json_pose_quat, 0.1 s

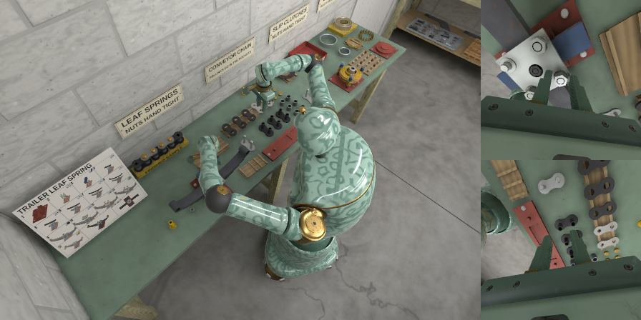R 382 -326 244, 0 0 -100, 79 -62 0, 31. L 526 13 120, 0 0 -100, 29 -96 0, 29. Base. Camera 225 606 1268, 14 -51 -85, -96 -27 0
{"right": {"position": [0.382, -0.326, 0.244], "rotation": [0.001, -0.899, -0.437, -0.003], "gripper": 0.031}, "left": {"position": [0.526, 0.013, 0.120], "rotation": [0.000, 0.989, 0.145, -0.001], "gripper": 0.029}, "base": [0.000, 0.000, 0.000]}

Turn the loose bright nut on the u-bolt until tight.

{"left": {"position": [0.526, 0.013, 0.130], "rotation": [0.000, 0.990, 0.141, -0.001]}}
